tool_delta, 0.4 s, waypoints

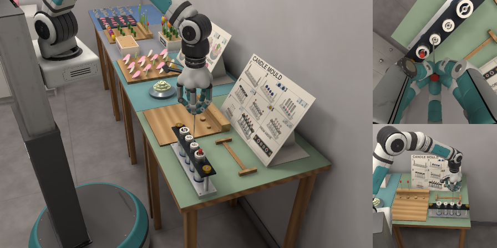R 24 534 871, 0 100 0, 99 0 17, 8, tips 0 -11 146, 10 -3 146, 7 10 147, -8 11 146, -12 -4 146. Camera 799, 0 56 83, 100 0 0

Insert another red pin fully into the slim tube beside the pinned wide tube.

R500500565497502500492t500510495i488504492m492489492r507489493l511505493
